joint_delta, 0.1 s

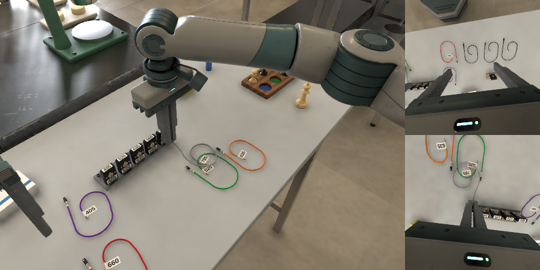R joints 93 13 -89 49 91 -93 36, 790 -128 44, 0 0 -100, 0 100 0, 5. L joints 93 32 -66 76 86 -116 44, 694 252 183, 0 0 -100, 0 100 0, 128. Torso joints 612. Camera 418 180 558, 45 -52 -73, -74 -67 2

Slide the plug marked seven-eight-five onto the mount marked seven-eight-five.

R500498500496498503498495 L500500500499500500499500
